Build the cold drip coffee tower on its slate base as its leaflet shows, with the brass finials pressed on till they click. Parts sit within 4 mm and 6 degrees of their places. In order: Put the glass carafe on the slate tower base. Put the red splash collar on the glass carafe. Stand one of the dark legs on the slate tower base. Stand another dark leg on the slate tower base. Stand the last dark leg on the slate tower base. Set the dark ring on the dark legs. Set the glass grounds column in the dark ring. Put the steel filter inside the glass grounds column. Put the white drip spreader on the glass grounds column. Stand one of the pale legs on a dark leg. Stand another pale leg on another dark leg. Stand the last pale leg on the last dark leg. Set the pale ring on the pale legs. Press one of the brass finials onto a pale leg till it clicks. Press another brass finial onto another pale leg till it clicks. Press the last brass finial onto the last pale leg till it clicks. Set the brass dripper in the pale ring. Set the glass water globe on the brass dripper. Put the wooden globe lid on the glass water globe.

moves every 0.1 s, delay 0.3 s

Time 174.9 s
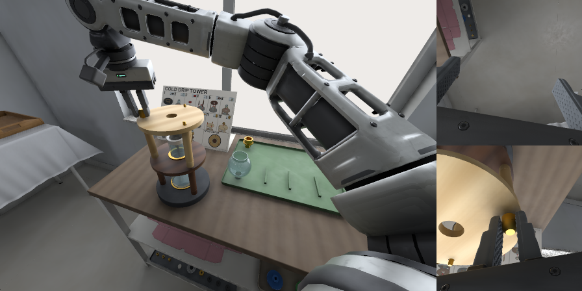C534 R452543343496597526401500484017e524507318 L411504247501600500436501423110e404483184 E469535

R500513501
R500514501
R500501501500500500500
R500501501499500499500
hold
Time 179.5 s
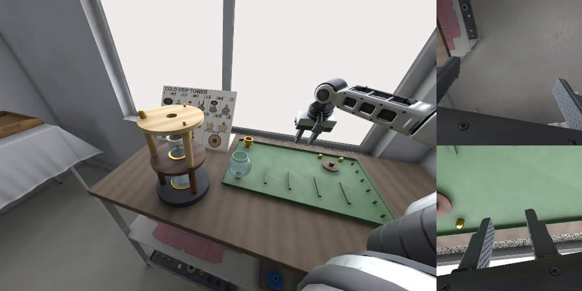C534 R591586372506597524402500522038e615537292 L411504247501600500436501423110e404483184 E469535

R539521509501503499500
R533518507501503500500
R526514505
R515508504500501500500
R506503502500501499500
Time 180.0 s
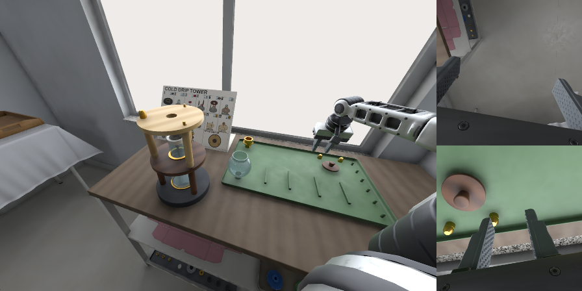C535 R615599377508597524404501528038e615537292 L411504247501600500436501423110e404483184 E469535

hold
hold
R503510509
R506521517
R505525517
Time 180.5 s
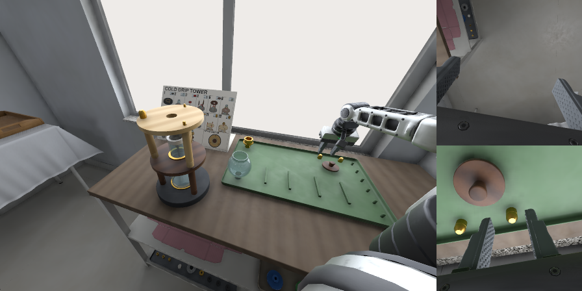C535 R623604378509597524405501530038e613538294 L411504247501600500436501423110e404483184 E469535

R504522512
R502516506
R501510503
hold
hold
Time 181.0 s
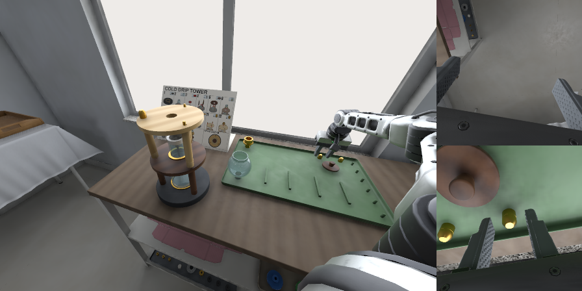C535 R625613385508597524405501531038e606540304 L411504247501600500436501423110e404483184 E469535

R500500500
R500500500500500500470
hold
hold
hold
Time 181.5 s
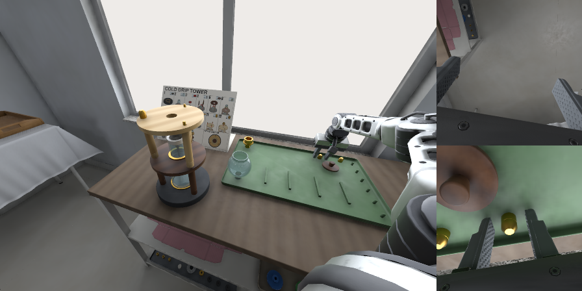C534 R625616386509597524405501531038e604541306 L411504247501600500436501423110e404483184 E469535

R500497500
R500485500
R498472499
R484466497500498501500
R468465495500495501500
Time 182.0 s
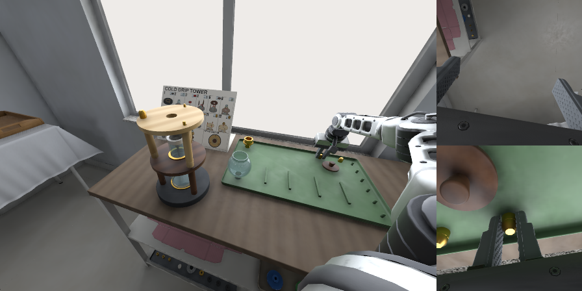C535 R625614385509597524405501530017e604541305 L411504247501600500436501423110e404483184 E469535

R458468494500494500500
R454472493500494500500
R452474493499494500500
R451475493499494500500
R451476493500494500500
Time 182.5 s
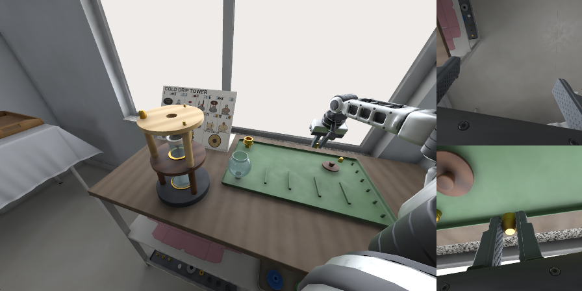C534 R611597383507597525403501524017e610537299 L411504247501600500436501423110e404483184 E469535

R451476493500494500500
R451475493499494500500
R451475493499494501500
R451475493500494501500
R452475493500494500500e486490515 Le500500500
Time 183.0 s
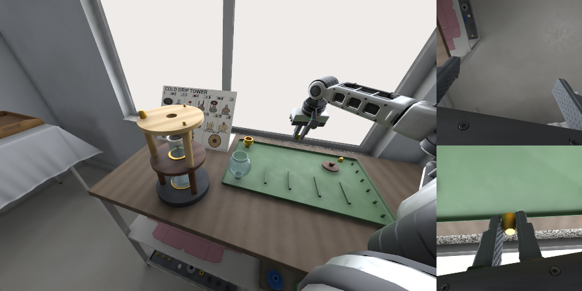C534 R584583380504597525401501513017e610536299 L411504247501600500436501423110e404483184 E469535

R452475493500494500500
R452474493500494500500
R451476493499494500500
R451475493500494500500
R452475493500494500500
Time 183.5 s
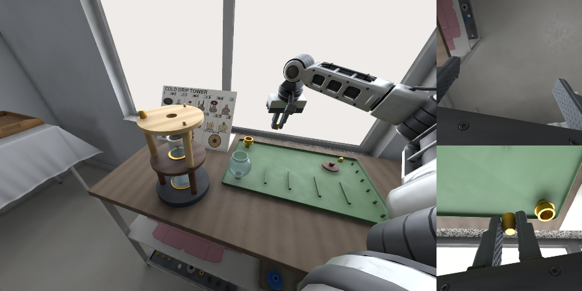C535 R558569376501597526400501502017e603532307 L411504247501600500436501423110e404483184 E469535

R452475493500494501500e471482517
R452475493500494501500
R451474492500494500500
R451475492500494500500
R451475493500494500500
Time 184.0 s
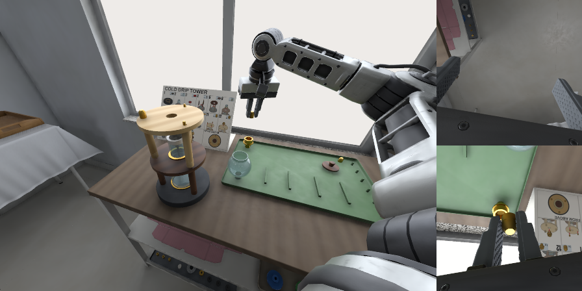C535 R531555372498597525400501490017e589525317 L411504247501600500436501423110e404483184 E469535

R452475493500494500500
R452475493500494501500
R452476493500494501500e458481502
R452478493501494500500
R456488493501495500500
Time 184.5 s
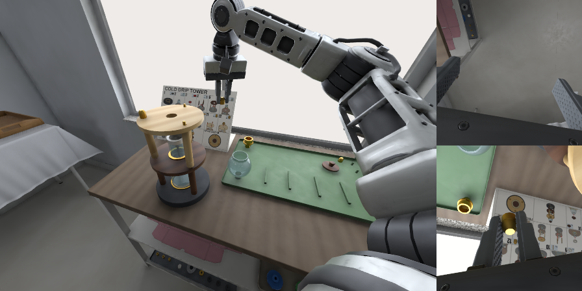C535 R505542368496597524402501479017e569516324 L411504247501600500436501423110e405483184 E469535

R462499494500496500500
R471505496500497501500
R479506497500498501500
R490504499
R497502500500499500500
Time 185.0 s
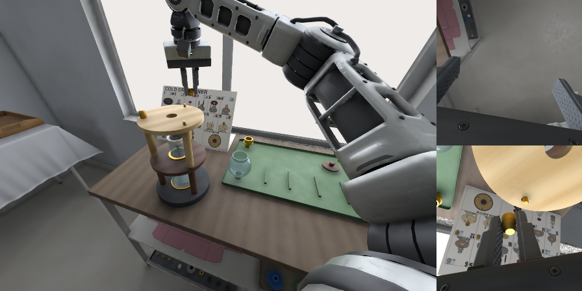C535 R481535364494597524405501470017e547509324 L411504247501600500436501423110e405483184 E469535

hold
hold
R500504500501500500500
R500509499
R501510500
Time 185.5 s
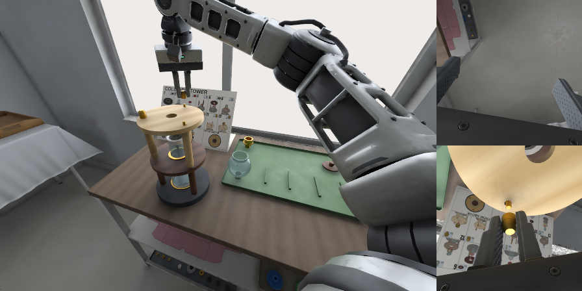C535 R477537364492597524405500468017e543510324 L411504247501600500436501423110e404483184 E469535

R500507500
R500506500
R500506500
R500505500
R500503500
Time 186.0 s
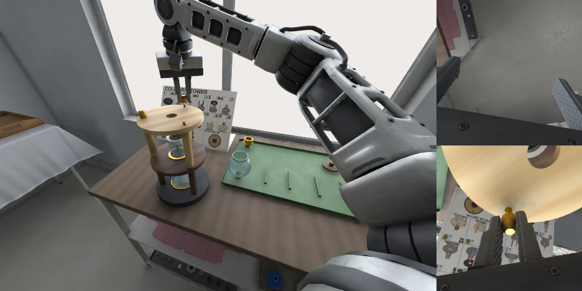C535 R477540364492597525405501468017e544512324 L411504247501600500436501423110e404483184 E469535

hold
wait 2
R500501500
R500504500
R500505500
R500506500
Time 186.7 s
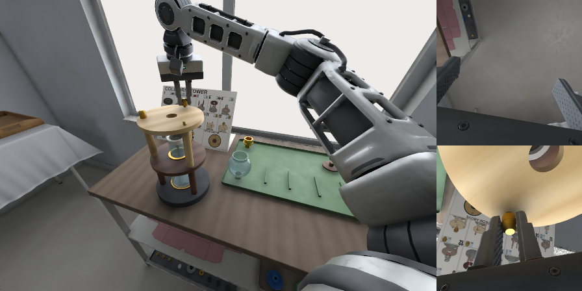C535 R477542364492597525405501468017e545513325 L411504247501600500436501423110e404483184 E469535

R500507500
R500509500500500500500e504500500
R500512500
R500513500
hold
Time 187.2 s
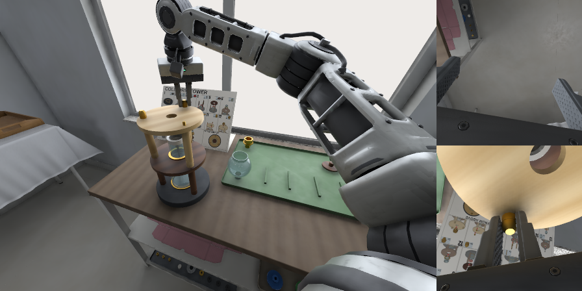C534 R477543364492596525405500468017e545513326 L411504247501600500436501423110e404483184 E469535

hold
R501507501
R501502501498500499517
R500501501
hold
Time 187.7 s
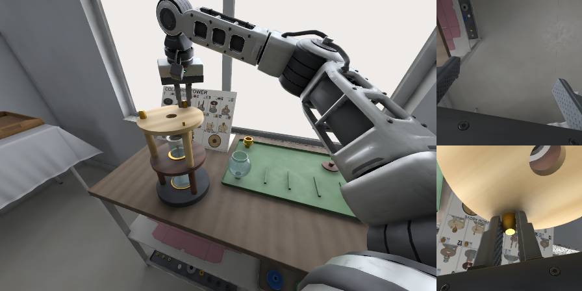C534 R477544364491596526405500468017e546513326 L411504247501600500436501423110e404483184 E469535

hold
R500497500
R500488500
R503477500
R518475501501503499500
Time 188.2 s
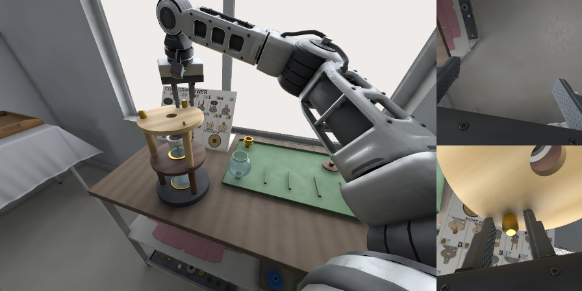C534 R477544364492597525405500468034e546513325 L411504247501600500436501423110e404483184 E469535

R534481502501505499500
R546495503501506500500
R551510503501507500496
R551520503500507500500e549513497
R550523502500506500500
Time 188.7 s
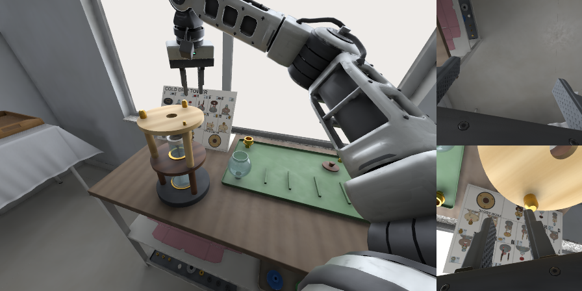C534 R487534364494596526404501473034e550509324 L411504247501600500436501423110e405483184 E469535

R550523502501506500500
R550524503501507500500
R549524503500507499500
R549523503500507499500
R550523502501507500500
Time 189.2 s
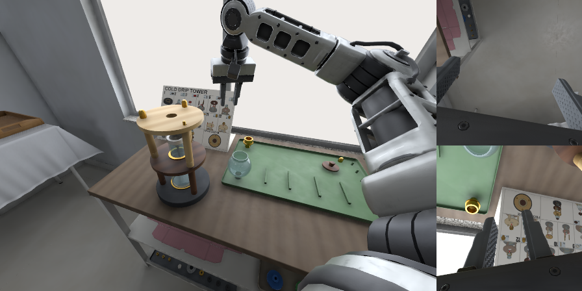C534 R515545366496596529401501485030e576517322 L411504247501600500436501423110e404483184 E469535

R550524502501507500500
R550523502501506499500
R549523503501506499500
R549523503501507500500
R550523502501507500500
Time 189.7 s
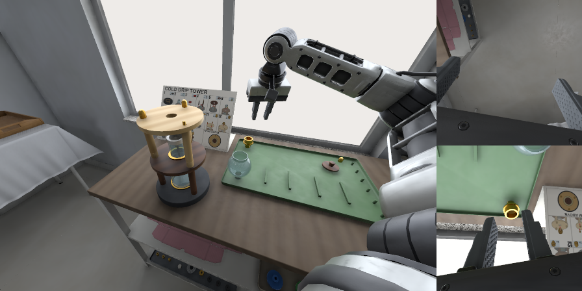C534 R542558367501595530400501498030e596527312 L411504247501600500436501423110e404483184 E469535

R550523502501507500500
R550523503501507500500
R550523503501506500500
R550523502501506500500
R549523502501507499500e511509479 Le500500499
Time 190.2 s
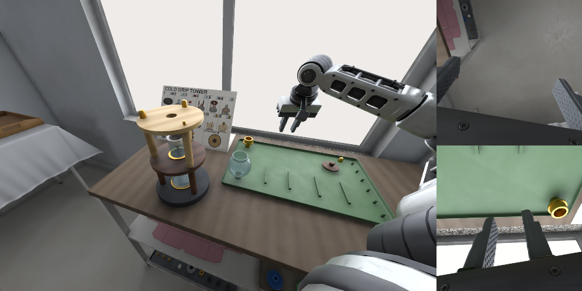C534 R570571368505595532401501511030e611535298 L411504247501600500436501423110e404483184 E469535

R549523502501507499500
R549523503501507500500
R550524502501507500500
R550523502501506500500
R550523502501506500500
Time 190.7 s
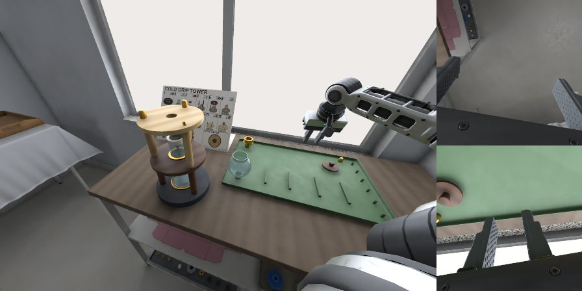C535 R597583369509594533403501523030e618539286 L411504247501600500436501423110e404483184 E469535

R550523502501507500500
R549523502501507499500e500503498
R545521502501506499500e498505503
R539518503501505500500e497503506
R531513502501504500500e498497507
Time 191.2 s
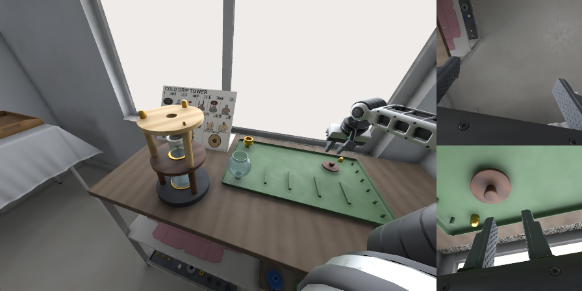C534 R624596370513594532407501536030e620540281 L411504247501600500436501423110e404483184 E469535

R523510501501503499500e498497506
R512505501501502499500e499500504
Re500500502
R500500500
hold
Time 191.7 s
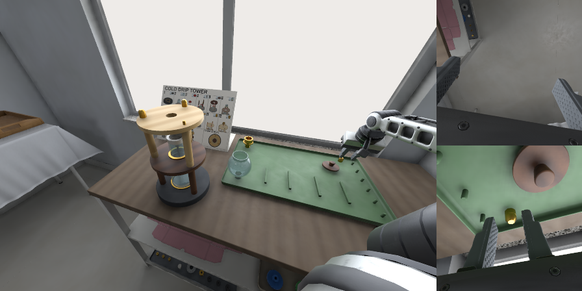C535 R642604371516593533410501543030e619540283 L411503247501600500436501423110e405483184 E469535

R501502502500500500508
R504510510
R507519518
R508521519
R507519514500500500500
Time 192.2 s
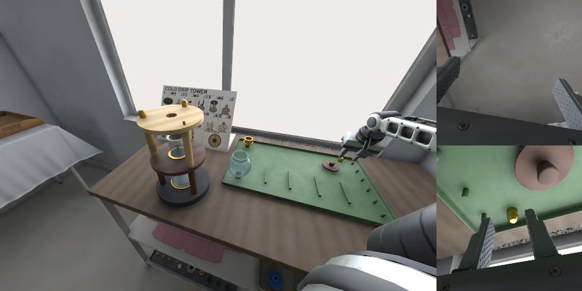C534 R643605372516593533410501543038e619540284 L411503247501600500436501423110e405483184 E469535

R504514508
R502509505
R501504502
hold
hold
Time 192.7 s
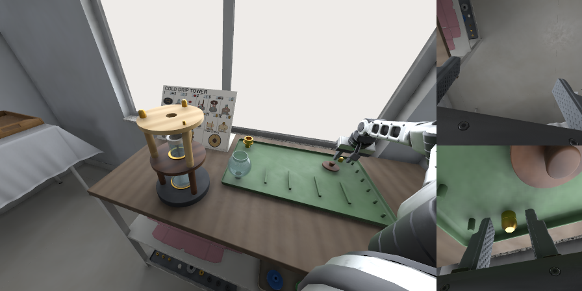C535 R646615379516593533410501543038e610539298 L411503247501600500436501423110e405483184 E469535

R500500500500500500470
hold
hold
hold
R500492500
